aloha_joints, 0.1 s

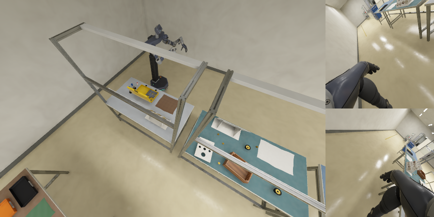R joints 31 86 -61 87 60 -89 37, 580 -118 1199, 0 0 -100, 98 18 0, 96, tips 15 -12 123, 21 106 124, 4 106 125, -13 107 122, -28 104 102. L joints 69 60 -52 110 54 -97 16, 467 341 1128, 0 0 -100, -100 0 0, 96, tips 15 12 123, 21 -106 124, 4 -106 125, -13 -107 122, -28 -104 102. Torso joints 671. Base. Camera 1392 -1767 2501, -31 41 -86, 83 56 -3
[1.209, 1.045, -0.915, 1.921, 0.947, -1.687, 0.279, 1.00, 0.015, 0.012, 0.123, 0.021, -0.106, 0.124, 0.004, -0.106, 0.125, -0.013, -0.107, 0.122, -0.028, -0.104, 0.102, 0.536, 1.508, -1.073, 1.513, 1.042, -1.558, 0.647, 1.00, 0.015, -0.012, 0.123, 0.021, 0.106, 0.124, 0.004, 0.106, 0.125, -0.013, 0.107, 0.122, -0.028, 0.104, 0.102, 0.671, 0.000, 0.000, 0.000]

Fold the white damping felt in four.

[1.207, 1.045, -0.915, 1.919, 0.946, -1.687, 0.279, 1.00, 0.015, 0.012, 0.123, 0.021, -0.106, 0.124, 0.004, -0.106, 0.125, -0.013, -0.107, 0.122, -0.028, -0.104, 0.102, 0.535, 1.508, -1.073, 1.510, 1.043, -1.558, 0.646, 1.00, 0.015, -0.012, 0.123, 0.021, 0.106, 0.124, 0.004, 0.106, 0.125, -0.013, 0.107, 0.122, -0.028, 0.104, 0.102, 0.671, 0.033, 0.002, 0.001]
